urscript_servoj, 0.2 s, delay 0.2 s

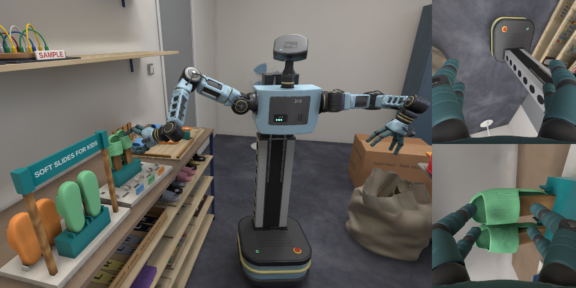R joints -3 121 -34 102 -128 90 128, 268 -732 196, -35 -89 -30, 7 29 -95, 67, tips 19 -42 131, 19 41 131, -19 42 131, -19 -42 131. L joints 102 118 -93 123 -68 105 -78, 242 413 138, -13 -37 -92, 6 -93 36, 112, tips 19 66 131, 19 -66 131, -19 -66 131, -19 66 131. Torso joints 655. Base. Camera 1332 -368 594, -93 0 -37, 1 100 -2
servoj([-0.0584, 2.1105, -0.5883, 1.7802, -2.2337, 1.5659, 2.2326]) # right
rq_move(101) # right
set_thumb([0.019, -0.042, 0.131]) # right
set_index([0.019, 0.041, 0.131]) # right
set_middle([-0.019, 0.042, 0.131]) # right
set_ring([-0.019, -0.042, 0.131]) # right
servoj([1.7856, 2.0558, -1.6224, 2.1419, -1.1796, 1.8299, -1.3573]) # left
rq_move(0) # left
set_thumb([0.019, 0.066, 0.131]) # left
set_index([0.019, -0.066, 0.131]) # left
set_middle([-0.019, -0.066, 0.131]) # left
set_ring([-0.019, 0.066, 0.131]) # left
set_torso([0.655])
set_base([0.000, 0.000, 0.0000])

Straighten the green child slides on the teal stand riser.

servoj([-0.0434, 2.0995, -0.6482, 1.7145, -2.2471, 1.4862, 2.2101]) # right
rq_move(100) # right
set_index([0.019, 0.042, 0.131]) # right
set_middle([-0.019, 0.041, 0.131]) # right
set_base([0.000, 0.000, 0.0001])
